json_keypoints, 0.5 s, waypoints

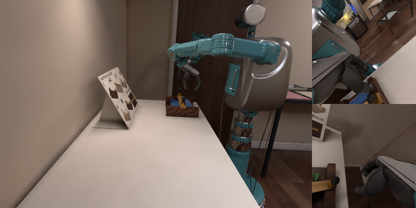R 419 -171 197, 1 0 -100, 71 -70 0, 44, tips 15 17 125, 24 76 126, 6 77 125. L 416 174 197, 1 0 -100, 100 1 1, 44, tips 16 -17 124, 24 -76 125, 6 -77 125. Base. Camera 602 1276 436, 1 -95 -30, -100 -2 4
{"right": {"points": [417.9, -170.9, 316.6, 395.8, -148.3, 196.4, 441.5, -193.2, 196.7], "thumb": [14.6, 17.2, 124.6], "index": [23.6, 75.8, 125.7], "middle": [6.4, 76.6, 125.1]}, "left": {"points": [415.6, 174.0, 316.5, 448.4, 174.2, 196.8, 384.4, 173.7, 196.3], "thumb": [15.6, -17.4, 124.2], "index": [23.9, -76.3, 125.3], "middle": [5.9, -76.5, 124.9]}, "base": [0.0, 0.0, 0.000]}

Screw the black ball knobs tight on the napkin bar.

{"right": {"points": [409.6, -186.2, 323.3, 386.5, -164.0, 203.2, 432.4, -209.2, 203.3], "thumb": [14.8, 17.3, 124.6], "index": [23.5, 75.7, 125.8], "middle": [6.3, 76.7, 125.1]}, "left": {"points": [406.9, 188.4, 323.2, 439.0, 188.8, 203.2, 374.7, 188.3, 203.2], "thumb": [15.7, -17.1, 124.1], "index": [24.0, -76.1, 125.2], "middle": [5.9, -76.9, 125.5]}, "base": [-0.1, 0.0, 0.000]}
